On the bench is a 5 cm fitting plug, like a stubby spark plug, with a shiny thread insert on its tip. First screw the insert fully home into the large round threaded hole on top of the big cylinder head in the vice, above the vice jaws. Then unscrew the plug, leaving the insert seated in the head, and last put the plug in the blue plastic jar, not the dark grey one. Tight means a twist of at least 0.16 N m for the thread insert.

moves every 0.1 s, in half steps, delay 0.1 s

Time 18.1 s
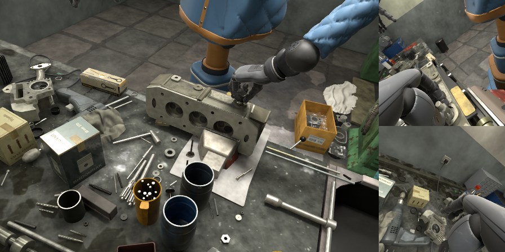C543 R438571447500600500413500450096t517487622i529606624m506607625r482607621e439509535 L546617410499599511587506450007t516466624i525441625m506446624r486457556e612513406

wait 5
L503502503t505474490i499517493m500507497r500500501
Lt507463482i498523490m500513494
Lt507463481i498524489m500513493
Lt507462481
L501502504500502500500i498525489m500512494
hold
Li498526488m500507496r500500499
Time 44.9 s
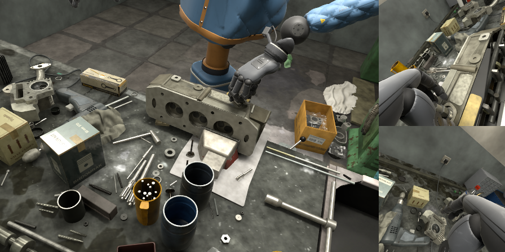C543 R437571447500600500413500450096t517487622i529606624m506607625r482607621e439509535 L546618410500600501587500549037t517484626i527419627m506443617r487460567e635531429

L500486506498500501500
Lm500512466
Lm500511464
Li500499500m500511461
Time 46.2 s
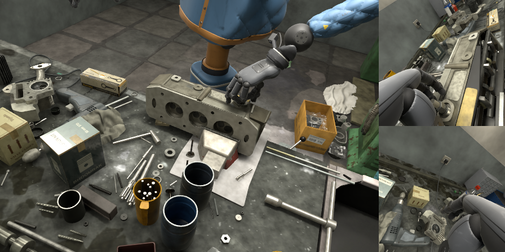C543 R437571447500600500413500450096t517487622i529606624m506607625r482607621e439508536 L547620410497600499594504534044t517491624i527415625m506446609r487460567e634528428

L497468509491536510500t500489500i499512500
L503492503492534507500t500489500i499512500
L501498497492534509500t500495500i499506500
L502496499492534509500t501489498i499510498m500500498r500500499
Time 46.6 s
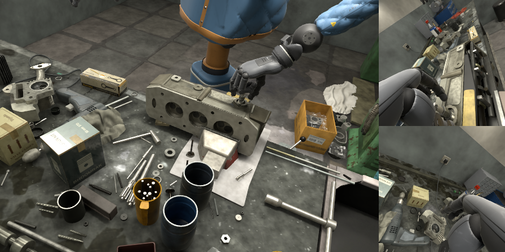C543 R437571447500600500413500451096t517487622i529606624m506607625r482607621e439509535 L547616411488599494599512507018t517478624i526430625m506456575r487460567e631519423

L503494501492534507500t500499500i500503500m500501500r500501500
L501494504492534507500t500498499i500503499m500501500r500501500
R502496506 L501494504494534508500t501486496i499514496m500500499r500500499
L503494501494532508500t500499500i500501500m500499500r500499500
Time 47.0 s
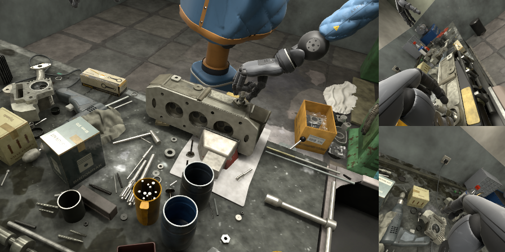C543 R437571447500600500413500450096t517487622i529606624m506607625r482607621e439509535 L546616411480598492596518480011t517474623i525435624m506457575r487460567e625513417

L503496501492532507500t500492498i499507498m500500499r500499499
L501494502492534507500t501487496i499511496m500500497r500500497
L501494502492534509500t501488496i499511496r500500497
L501496502494534508500t501489497m500500497r500500497
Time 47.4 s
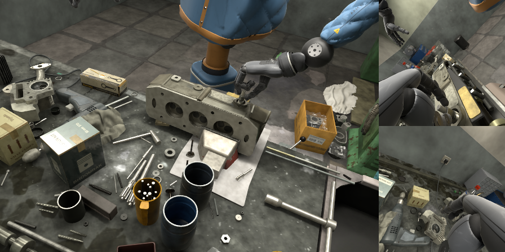C543 R437571447500600500413500450096t517487622i529606624m506607625r482607621e439509535 L546615410473596493587521455003t517468622i525441623m506456572r487460564e620511413

L501498502494534506500t501491498i500508498m500500497r500500497
L500500500492534507500t500493499i500505499m500500497
L499500498492534507500t500496499i500501500m500500497r500500497
L497502497492534509500t499498500i500499500m500500497r500500497
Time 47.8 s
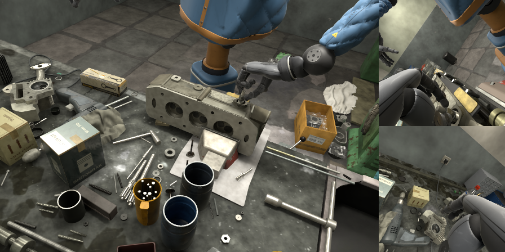C543 R438571447500600500413500450096t517487622i529606624m506607625r482607621e439509535 L547615411466594497570523432002t518468622i525442623m506456569r487460561e617511409

L497502497492534509500t498500500i500499500m500500497r500499498
L497502499492532507500t498501500i500499500m500500499
L498502501492532507500t499501500i500499500m500500502r500499502
L498502501492532507500t500502500m500500503r500500503
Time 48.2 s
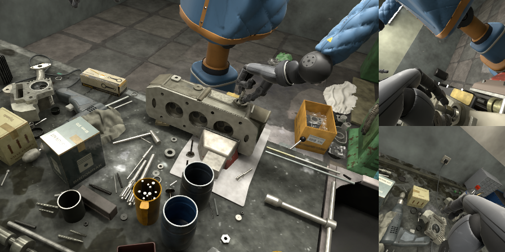C543 R437571447500600500413500450096t517487622i529606624m506607625r482607621e439509535 L546616410460592501549523416005t516469623i525439624m506456566r487459559e614514407

L500500500494526506500t501501501i500499501m500500504r500501503
L501500502496520506500t500502501i500497501m500500506r500501507
L503500501497516503500i500497501m500500506r500501505
L501498502499510503500t500501500r500500504
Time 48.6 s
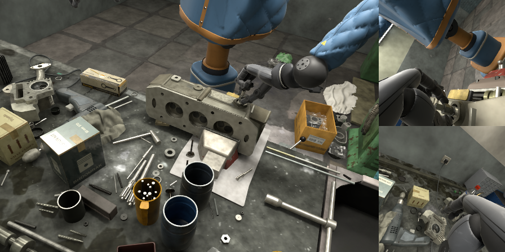C543 R437571447500600500413500450096t517487622i529606624m506607625r482607621e439509535 L546617410456590506531521407008t517471624i525437625m506456572r487460564e612517405

hold
hold
hold
L501494502498500501500
hold
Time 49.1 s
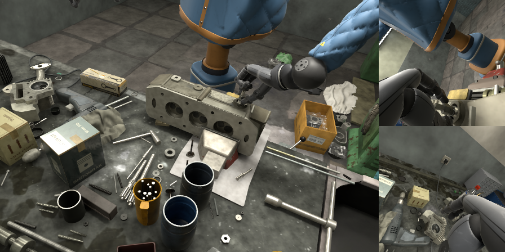C543 R438571447500600500413500450096t517487622i529606624m506607625r482607621e439509535 L546617410456589507528521406010t517472623i525435625m506456575r487460566e611518404

hold
hold
L501498504t500495500i499505500
hold
L501498504t500495500i499506500
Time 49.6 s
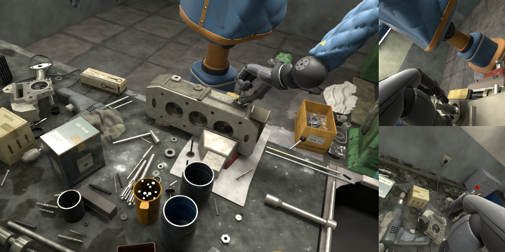C543 R437571447500600500413500450096t517487622i529606624m506607625r482607621e439509535 L546616410455589506528520406007t517470624i525437625m506456575r487460566e611517404

Lt500496500i500501500
Lt501500500i500503499
Lt502487496i499516494m500500499r500500499
L501498502500502500500t503474489i497529486m500500497r500500497
Lt505464482i497537479
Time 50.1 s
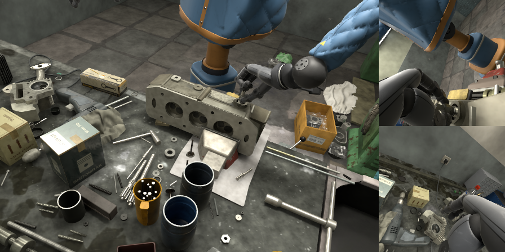C543 R437571447500600500413500450096t517487622i529606624m506607625r482607621e439509535 L546616410455589507527521406002t517466623i525440625m506456574r487460566e611517404

Lm500500497r500500497
Li497536479m500500497r500500497
L501496502m500500497
Lm500500497r500500497
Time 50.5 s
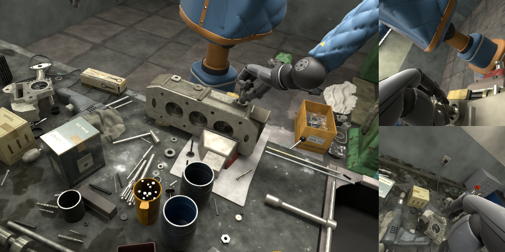C543 R438571447500600500413500450096t517487622i529606624m506607625r482607621e439509535 L546617410456589507527521406000t515464623i525441625m506456570r487459562e611518404

Lm500500497r500500497
hold
L501496502498502501500m500500497r500499497
L501496502498512501500
L501496502500524500500
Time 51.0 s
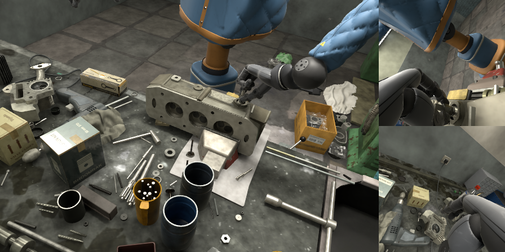C543 R437571447500600500413500450096t517487622i529606624m506607625r482607621e439509535 L546617410455589507527521406000t515464623i525441625m506456567r487459559e611518404

L500496500500530500500t507467483i497536478m500499498r500499499
L501498502499528498500
L501498502497518499500
hold
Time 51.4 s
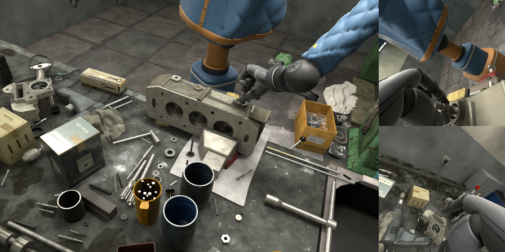C543 R437571447500600500413500450096t517487622i529606624m506607625r482607621e439509535 L546617410458589515508521403000t516464623i525440625m506455564r487458557e608521402

L503498503500502500500
hold
L501498504500504500500
L501498504500512500500
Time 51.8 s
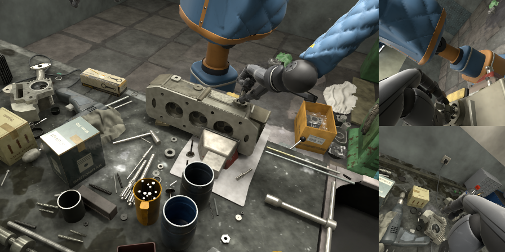C543 R437571447500600500413500450096t517487622i529606624m506607625r482607621e439509535 L546617410458589516506520402000t517464623i525440625m506455564r486458557e608521402

L501496502500520500500
L501498502500524500500
L501498502500522500500
L501496502498514501500
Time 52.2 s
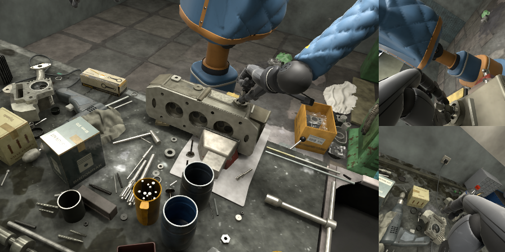C543 R437571447500600500413500450096t517487622i529606624m506607625r482607621e439509535 L546617410460589521495521402000t517464623i525440625m506455564r486458557e606524401

hold
L501498504
hold
L501496504500504500500
L501496502500514500500
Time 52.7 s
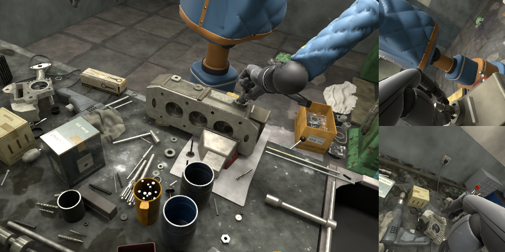C543 R438571447500600500413500450096t517487622i529606624m506607625r482607621e439509535 L546617410461589523489520403000t517464623i525440625m506455564r486458557e606525400

L501498502500522500500
L501498502500526500500
L501496502500524500500
L501496502500516500500
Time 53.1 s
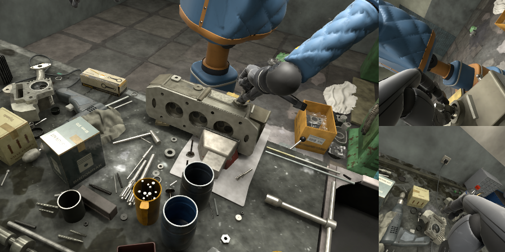C543 R437571447500600500413500450096t517487622i529606624m506607625r482607621e439509535 L546617410464589528477521405000t517464623i525440625m506455564r486458557e603527399

hold
hold
L501498502498518501500
L499498503498536501500
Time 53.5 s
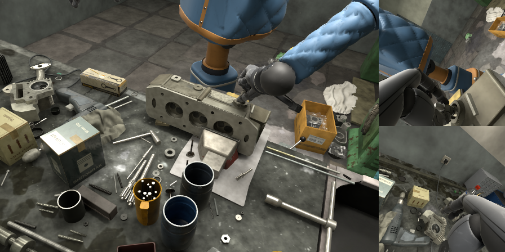C543 R438571447500600500413500450096t517487622i529606624m506607625r482607621e439509535 L546617410466589530471521407000t517464623i525440625m506455564r486458557e602529399

L499498503499550498500
L497498503499564498500
L497498503500574500500
L497498503500580500500
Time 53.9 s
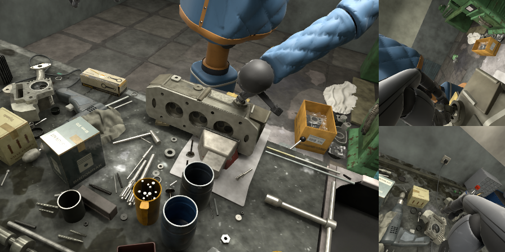C543 R437571447500600500413500450096t517487622i529606624m506607625r482607621e439509535 L546617410479589540439520423000t517464623i525440625m506455564r486458557e596536396

L497498503500582500500
L496498506500582500500
L497498505498582501500e449522494
L497498505498580501500e449508492
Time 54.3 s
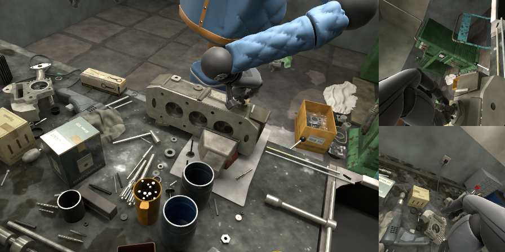C543 R437571447500600500413500450096t517487622i529606624m506607625r482607621e439509535 L546617410506589545406520472000t517464623i525440625m506455564r486458557e584544395

L496498508498580501500e446494491
L498498507500582500500e446480489
L498498507500582500500e448478490
L498498507498578501500e456482494
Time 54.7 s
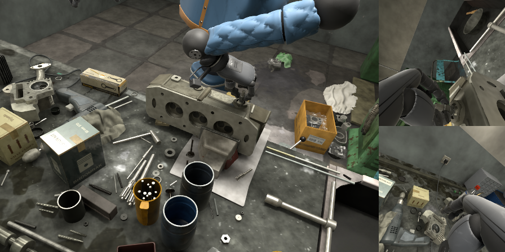C543 R437571447500600500413500450096t517487622i529606624m506607625r482607621e439508535 L546617411531589533407520532000t517464623i525440625m506455564r486458557e573543392

L500498506500558500500
L499498504500536500500e480492498
L499498503500518500500
L499496503
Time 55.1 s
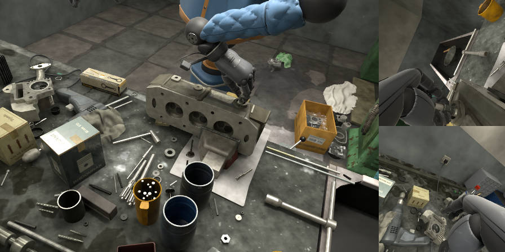C543 R438571447500600500413500450096t517487622i529606624m506607625r482607621e439509535 L546617411542589517430520569000t517464623i525440625m506455564r486458557e567540392

hold
Lt505468484r500499500
Lt503475489i497530485
L499498503t501491497i499511496r500500499
L499498503498498501500t500501500i500499500r500501500e495492497
L499498503498494501500t500501500i500499500
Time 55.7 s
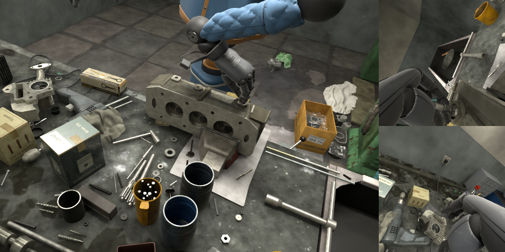C543 R438571447500600500413500450096t517487622i529606624m506607625r482607621e439509535 L546617411543589516432520570001t517465623i525439625m506455564r486457557e566540391

L501498502500490500500t500502500i500499500
L501498502501482502500t500502500i500499500
L503498501501468502500t500504500i500497499
L504498499500438500500i500497499
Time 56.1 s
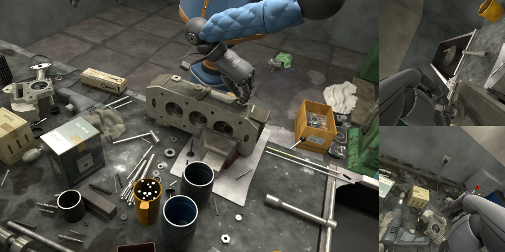C543 R437571447500600500413500450096t517487622i529606624m506607625r482607621e439509535 L546617411541589519426520564005t516467623i525436626m506455564r487458557e566539391

L504496499500410500500m500500501r500500501
L504496499500398500500t500502500i500500501m500501505r500501505
L506498498500398500500i500501500m500502507r500501505
L506498498500398500500m500501508r500501505
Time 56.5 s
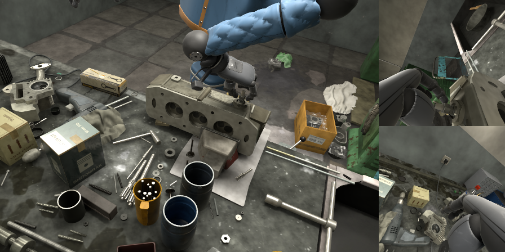C543 R437571447500600500413500450096t517487622i529606624m506607625r482607621e439509535 L546617411522589539403520509010t516470623i525434625m506455565r487458558e574538391

L506496500500398500500t501501501m500500506r500501505
L509496501500398500500m500499504r500501505
L508496504501398502500t500500501
L508496504501398502500
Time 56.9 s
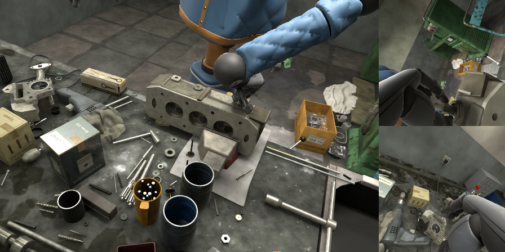C543 R437571447500600500413500450096t517487622i529606624m506607625r482607621e439508535 L546617410488589543425521437010t517472623i525435625m506456573r487460565e589535394

L506496506500398500500m500500501
Re501500497 L507496508500398500500e586464543
L507496508499400503500e585464552
L504496511499400503500e584466561
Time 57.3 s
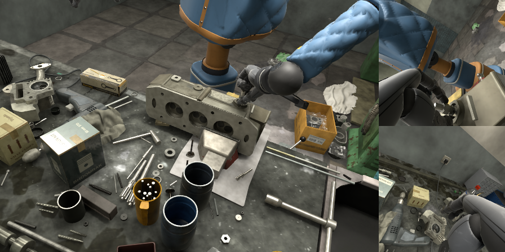C543 R437571447500600500413500450096t517487622i529606624m506607625r482607621e439508535 L546617409461590521493520402010t517472624i525435625m506456575r487460566e608527402

L504498513501398502500
L502498512499398503500i500501500
L502496512498404501500
L500496513501432502500
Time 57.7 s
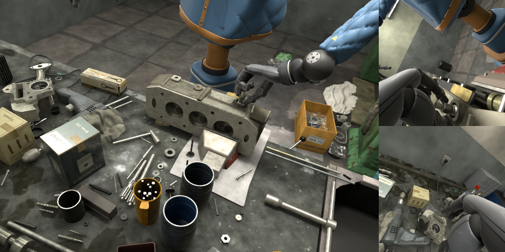C543 R437571447500600500413500450096t517487622i529606624m506607625r482607621e439508535 L546617409457589487565520427010t517471624i525435625m506456575r487460566e625520416

L499496511501462502500
L498498507500484500500
hold
hold
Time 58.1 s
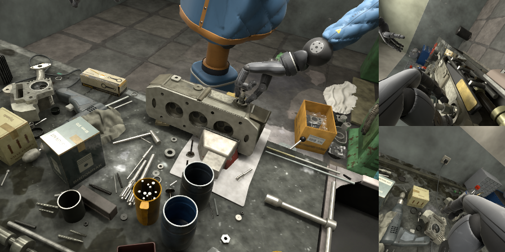C543 R438571447500600500413500450096t517487622i529606624m506607625r482607621e439509535 L547617410465590473587520455009t517471624i525436625m506456575r487460566e633522426

L500496506
hold
hold
Lt500494500i499505500
